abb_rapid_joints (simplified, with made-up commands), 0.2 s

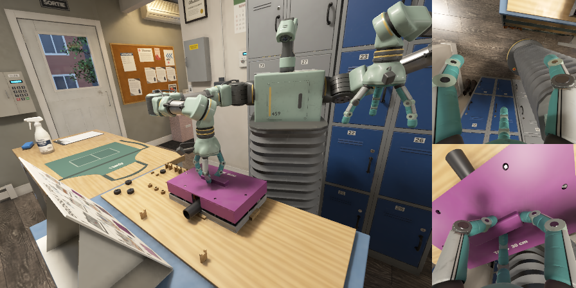R joints 90 58 -90 123 -125 108 25, 410 -272 100, 0 1 -100, -100 -8 -1, 39, tips 0 -22 146, 33 19 146, -20 10 146. L joints 127 52 -97 127 -97 116 -41, 344 224 287, 0 0 -100, 21 -98 0, 142, tips 0 82 147, 71 -41 147, -71 -41 147. Torso joints 367. Base. Camera 1006 -72 445, -91 -25 -34, -24 97 -7
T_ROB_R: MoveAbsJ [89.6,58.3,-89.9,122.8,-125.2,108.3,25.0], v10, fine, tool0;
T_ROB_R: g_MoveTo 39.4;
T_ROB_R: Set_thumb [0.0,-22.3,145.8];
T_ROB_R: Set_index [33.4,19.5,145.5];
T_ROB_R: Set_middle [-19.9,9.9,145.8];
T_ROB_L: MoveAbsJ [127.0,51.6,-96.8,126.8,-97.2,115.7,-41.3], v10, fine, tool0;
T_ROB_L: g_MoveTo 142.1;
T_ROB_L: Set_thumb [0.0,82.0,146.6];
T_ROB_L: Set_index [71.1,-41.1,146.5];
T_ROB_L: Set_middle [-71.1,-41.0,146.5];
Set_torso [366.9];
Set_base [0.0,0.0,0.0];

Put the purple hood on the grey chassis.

T_ROB_R: MoveAbsJ [88.7,58.3,-90.1,122.7,-125.7,107.6,25.4], v30, fine, tool0;
T_ROB_R: g_MoveTo 24.8;
T_ROB_R: Set_thumb [-1.0,-3.5,136.9];
T_ROB_R: Set_index [14.2,6.4,138.4];
T_ROB_R: Set_middle [1.0,-6.3,131.9];
Set_base [0.0,0.1,0.0];
